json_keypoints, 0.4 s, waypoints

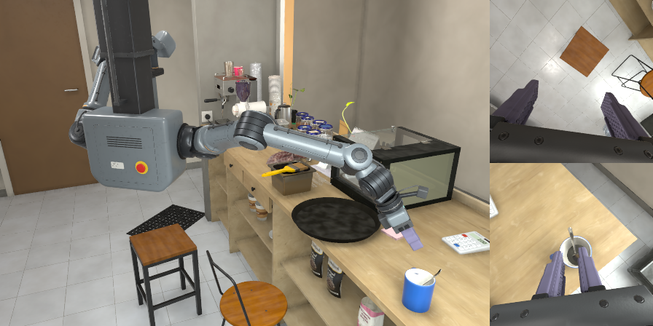R -195 -930 208, 6 -57 -82, -99 -10 -1, 23. L 534 381 380, 5 -6 -100, -34 -94 4, 94. Base. Camera -1189 -737 792, 90 25 -36, 27 -96 -2
{"right": {"points": [-202.3, -861.8, 306.6, -173.3, -927.6, 208.1, -216.1, -932.0, 207.9]}, "left": {"points": [527.9, 387.4, 499.4, 514.6, 327.1, 381.8, 553.3, 434.2, 377.7]}, "base": [0.0, 0.0, 0.000]}

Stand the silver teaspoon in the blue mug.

{"done": true}
